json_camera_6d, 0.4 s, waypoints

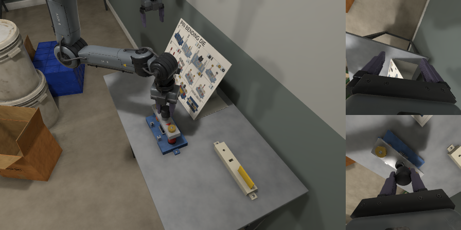R -26 -17 878, 1 65 76, 96 21 -19, 39. L -106 -497 1219, 0 65 76, 85 -40 34, 94. Base. Camera 818, -1 -65 -76
{"right": {"position": [-0.026, -0.017, 0.878], "rotation": [0.282, -0.729, 0.623, 0.959, 0.210, -0.189], "gripper": 0.039}, "left": {"position": [-0.106, -0.497, 1.219], "rotation": [-0.529, -0.644, 0.553, 0.849, -0.403, 0.342], "gripper": 0.094}, "base": [0.000, 0.000, 0.000]}

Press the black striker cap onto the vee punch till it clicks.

{"right": {"position": [-0.032, -0.015, 0.900], "rotation": [0.347, -0.714, 0.608, 0.938, 0.260, -0.229], "gripper": 0.029}, "left": {"position": [-0.105, -0.497, 1.219], "rotation": [-0.529, -0.643, 0.554, 0.849, -0.404, 0.341], "gripper": 0.094}, "base": [0.000, 0.000, 0.000]}
